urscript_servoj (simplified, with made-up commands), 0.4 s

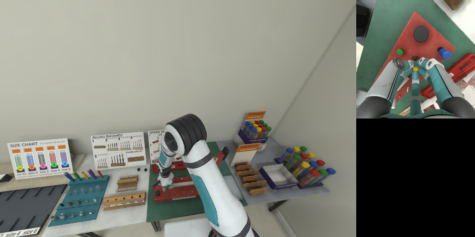R joints -30 39 123 0 19 48, 423 213 93, 0 0 -100, 95 -31 0, 10, tips 0 -13 146, 12 -4 147, 7 11 146, -8 11 147, -13 -4 146. Torso joints 756. Base. Camera 29 179 957, 80 -9 -60, -11 -99 0
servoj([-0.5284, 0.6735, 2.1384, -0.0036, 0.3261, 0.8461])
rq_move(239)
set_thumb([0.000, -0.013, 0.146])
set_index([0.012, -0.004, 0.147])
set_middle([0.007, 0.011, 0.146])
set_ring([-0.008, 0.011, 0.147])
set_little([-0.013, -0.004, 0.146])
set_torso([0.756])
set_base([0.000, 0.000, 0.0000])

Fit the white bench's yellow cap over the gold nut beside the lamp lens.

servoj([-0.5287, 0.6866, 2.1347, -0.0037, 0.3158, 0.8466])
rq_move(255)
set_thumb([0.000, 0.000, 0.139])
set_index([-0.007, 0.002, 0.134])
set_middle([-0.003, -0.004, 0.135])
set_ring([0.005, -0.006, 0.134])
set_little([0.004, 0.001, 0.135])
set_base([0.000, 0.000, 0.0002])
